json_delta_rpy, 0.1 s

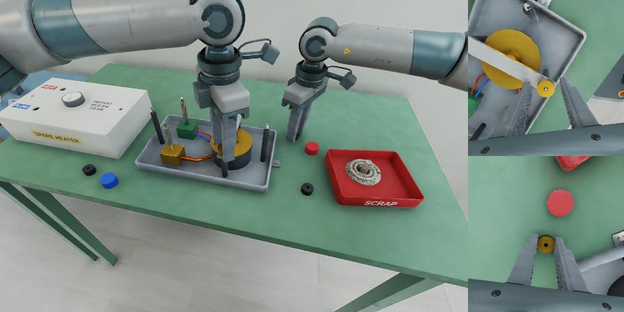R 604 -254 837, 0 0 -100, -61 79 0, 26. L 490 -39 925, 1 0 -100, -96 -27 -1, 46. Camera 135 -13 1279, 67 -9 -73, -14 -99 0

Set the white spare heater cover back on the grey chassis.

{"right": {"position": {"x": 0.1, "y": 0.0, "z": 7.0}, "grip": 0.00}, "left": {"position": {"x": 0.0, "y": -0.1, "z": 8.0}, "rotation": {"roll": 0.1, "pitch": 0.1, "yaw": 0.6}}}
